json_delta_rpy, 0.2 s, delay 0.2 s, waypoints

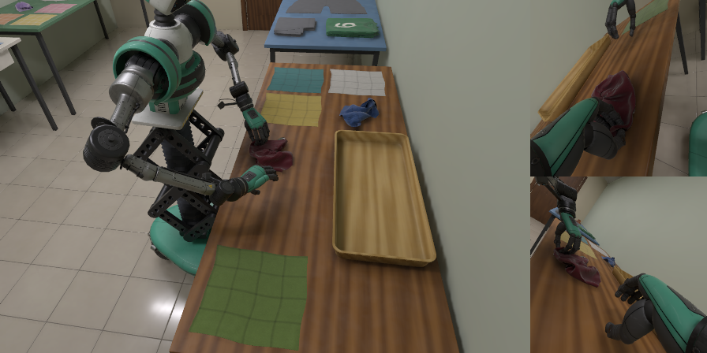R 382 -264 851, 28 46 -85, 45 72 53, 49, tips 15 15 124, 21 79 126, 4 79 126, -13 80 122, -27 82 109. L 292 53 794, 4 -3 -100, -71 70 -5, 9, tips 17 -43 118, 21 -64 123, 4 -71 124, -12 -74 121, -27 -75 109. Base. Camera 567 -1150 1680, -14 74 -66, 99 16 -3

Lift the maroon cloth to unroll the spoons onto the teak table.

{"right": {"position": {"x": 0.3, "y": -0.9, "z": 0.6}, "rotation": {"roll": -0.5, "pitch": 0.1, "yaw": -0.5}, "thumb": {"thumb_x": 0.1, "thumb_y": -0.3, "thumb_z": 0.0}, "index": {"index_x": 0.0, "index_y": 0.3, "index_z": 0.0}, "middle": {"middle_x": 0.0, "middle_y": 1.5, "middle_z": 0.0}, "ring": {"ring_x": 0.0, "ring_y": 0.2, "ring_z": 0.0}, "little": {"little_x": -0.1, "little_y": 0.8, "little_z": 0.1}}, "left": {"position": {"x": -0.1, "y": -0.1, "z": 0.2}, "rotation": {"roll": -0.3, "pitch": -0.3, "yaw": 0.6}, "grip": 0.26, "thumb": {"thumb_x": -1.7, "thumb_y": 16.1, "thumb_z": 4.9}, "index": {"index_x": -0.1, "index_y": -5.1, "index_z": 2.1}, "middle": {"middle_x": 0.0, "middle_y": 1.5, "middle_z": 0.9}, "ring": {"ring_x": 0.0, "ring_y": 4.2, "ring_z": 0.0}, "little": {"little_x": -0.1, "little_y": 3.9, "little_z": 0.0}}, "base": {"forward": -0.1, "left": 0.1, "turn_left": 0.0}}
